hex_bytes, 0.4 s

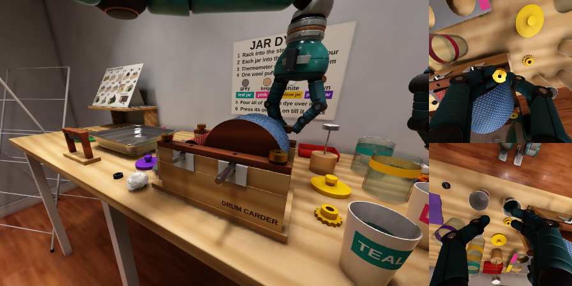R 224 34 114, -4 100 2, -98 -4 22, 36, tips 0 -27 145, 12 26 146, -12 26 147. L 156 58 318, -2 100 2, 67 3 -74, 14, tips 0 16 145, 12 -16 146, -12 -13 145. Base. Head 30 17. Camera 1083, 0 30 96, 100 0 0

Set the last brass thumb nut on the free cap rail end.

800800800800800800B758008008008008008008008008007E081480C83D83C800FF980080080080080E7F4800800800800800800800800
